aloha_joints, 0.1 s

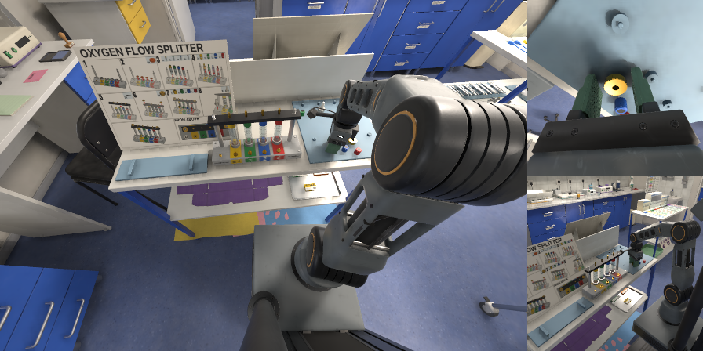R joints 13 4 117 0 59 -84, 417 -82 24, 0 0 -100, 94 -33 0, 42. Torso joints 302. Base. Camera 8 166 495, 52 -1 -86, -1 -100 0
[0.223, 0.076, 2.041, -0.002, 1.024, -1.458, 0.45, 0.302, 0.000, 0.000, 0.000]

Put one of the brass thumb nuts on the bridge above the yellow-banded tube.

[0.223, 0.076, 2.041, -0.001, 1.024, -1.458, 0.24, 0.303, 0.000, 0.000, 0.000]
